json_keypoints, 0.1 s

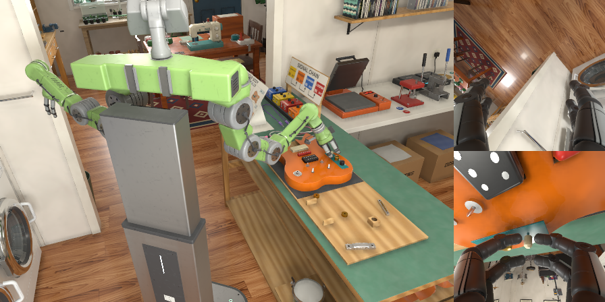R 580 -529 78, 15 -53 -83, 96 28 0, 16, tips 19 -18 131, 18 15 130, -18 14 129, -18 -14 130. L 332 791 305, 49 23 -84, -87 19 -45, 126, tips 18 74 147, 18 -74 147, -18 -74 147, -18 74 147. Base. Camera -885 -552 966, 79 31 -52, 33 -94 -5
{"right": {"points": [561.8, -465.6, 178.0, 562.8, -534.2, 77.8, 597.8, -524.1, 77.9], "thumb": [19.1, -17.6, 130.9], "index": [18.4, 14.9, 130.4], "middle": [-18.4, 14.1, 129.2], "ring": [-18.4, -14.3, 129.5]}, "left": {"points": [273.2, 763.3, 405.6, 268.3, 805.3, 271.6, 395.5, 777.2, 337.9], "thumb": [18.4, 74.0, 146.6], "index": [18.4, -74.1, 146.5], "middle": [-18.4, -74.1, 146.5], "ring": [-18.4, 74.1, 146.5]}, "base": [0.0, 0.0, 0.000]}

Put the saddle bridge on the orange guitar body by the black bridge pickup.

{"right": {"points": [561.6, -465.4, 178.5, 561.8, -534.3, 78.4, 598.6, -523.6, 78.5], "thumb": [18.6, -17.5, 131.3], "index": [18.4, 17.3, 130.4], "middle": [-18.4, 18.1, 129.8], "ring": [-18.4, -18.3, 130.1]}, "left": {"points": [273.3, 763.1, 405.6, 268.4, 805.2, 271.7, 395.6, 777.1, 337.9]}, "base": [0.0, -0.1, 0.000]}
